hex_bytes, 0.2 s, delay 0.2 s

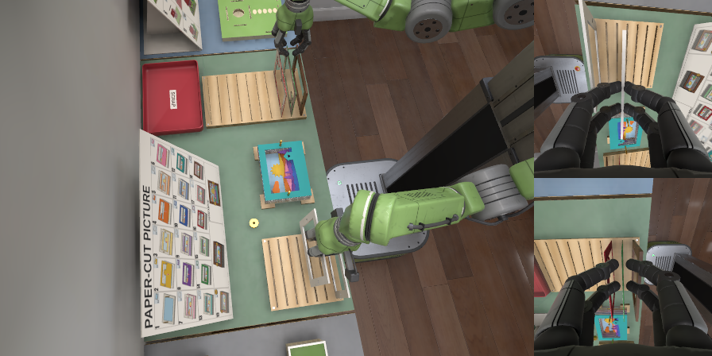R 102 778 685, 0 100 0, 99 0 14, 9, tips 19 -13 147, 18 12 147, -18 12 146, -18 -12 146. L 161 770 123, -13 99 -2, -98 -13 -14, 0, tips 18 6 146, 18 -7 146, -18 -7 146, -18 6 146. Base. Camera 941, 4 94 34, 100 -5 0

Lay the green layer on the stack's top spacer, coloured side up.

804800801800800800EE280080080080080080080080080080080080061D9477FA68D815805FFF800800800800800800800800800800800800800800800
